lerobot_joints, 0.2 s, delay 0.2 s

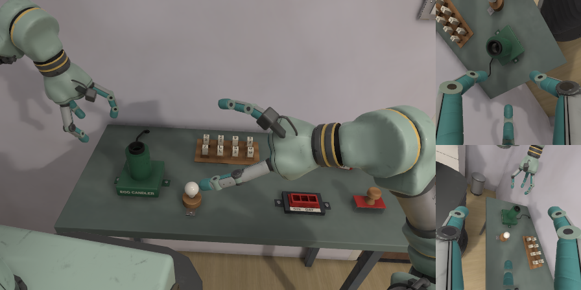R joints 51 56 -2 138 -95 95 -114, 344 -164 301, 28 83 -48, 95 -31 2, 142, tips 0 -82 147, 71 41 147, -71 41 147. L joints 92 42 -63 111 -132 128 -156, 486 176 213, 20 -17 -97, -98 -4 -19, 82, tips 0 49 147, 42 -24 146, -42 -24 147. Torso joints 271. Camera -43 -192 641, 76 10 -64, 16 -99 4
{"right_j1.pos": 51.4, "right_j2.pos": 56.0, "right_j3.pos": -2.1, "right_j4.pos": 137.9, "right_j5.pos": -95.2, "right_j6.pos": 94.9, "right_j7.pos": -114.4, "right_grip.pos": 100, "right_thumb_x.pos": 0.0, "right_thumb_y.pos": -81.8, "right_thumb_z.pos": 146.7, "right_index_x.pos": 70.7, "right_index_y.pos": 40.8, "right_index_z.pos": 146.7, "right_middle_x.pos": -70.7, "right_middle_y.pos": 40.8, "right_middle_z.pos": 146.7, "left_j1.pos": 91.6, "left_j2.pos": 42.2, "left_j3.pos": -63.2, "left_j4.pos": 110.8, "left_j5.pos": -132.1, "left_j6.pos": 128.3, "left_j7.pos": -155.7, "left_grip.pos": 57, "left_thumb_x.pos": 0.0, "left_thumb_y.pos": 49.4, "left_thumb_z.pos": 147.0, "left_index_x.pos": 42.1, "left_index_y.pos": -24.2, "left_index_z.pos": 146.5, "left_middle_x.pos": -42.0, "left_middle_y.pos": -24.1, "left_middle_z.pos": 146.5, "t1.pos": 270.9}

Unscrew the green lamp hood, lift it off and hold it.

{"right_j1.pos": 51.4, "right_j2.pos": 56.0, "right_j3.pos": -2.0, "right_j4.pos": 138.0, "right_j5.pos": -95.2, "right_j6.pos": 94.8, "right_j7.pos": -114.4, "right_grip.pos": 100, "right_thumb_x.pos": 0.0, "right_thumb_y.pos": -81.8, "right_thumb_z.pos": 146.7, "right_index_x.pos": 70.7, "right_index_y.pos": 40.8, "right_index_z.pos": 146.8, "right_middle_x.pos": -70.7, "right_middle_y.pos": 40.8, "right_middle_z.pos": 146.8, "left_j1.pos": 100.7, "left_j2.pos": 26.2, "left_j3.pos": -80.4, "left_j4.pos": 95.1, "left_j5.pos": -125.2, "left_j6.pos": 127.0, "left_j7.pos": -168.6, "left_grip.pos": 58, "left_thumb_x.pos": 0.0, "left_thumb_y.pos": 49.2, "left_thumb_z.pos": 147.0, "left_index_x.pos": 42.4, "left_index_y.pos": -25.0, "left_index_z.pos": 146.9, "left_middle_x.pos": -42.5, "left_middle_y.pos": -24.0, "left_middle_z.pos": 146.9, "t1.pos": 271.2}
